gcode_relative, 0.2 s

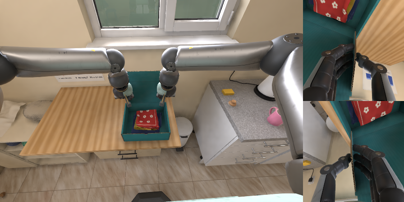R 622 -113 263, 44 -7 -89, 29 95 7, 0, tips 0 -10 145, 23 6 147, 0 7 146, -23 6 147. L 627 114 261, 44 7 -90, -29 95 -7, 0, tips 0 10 144, 23 -6 147, 0 -6 146, -23 -7 146. Base. Camera 135 -5 769, 66 -4 -75, -6 -100 0

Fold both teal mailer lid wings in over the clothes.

T1 G91 G1 X-13.1 Y-1.8 Z-7.9 A-0.5 B-4.4 C1.3 S0.0
T2 G91 G1 X-13.0 Y1.0 Z-8.1 A0.4 B-4.4 C-1.3 S0.0
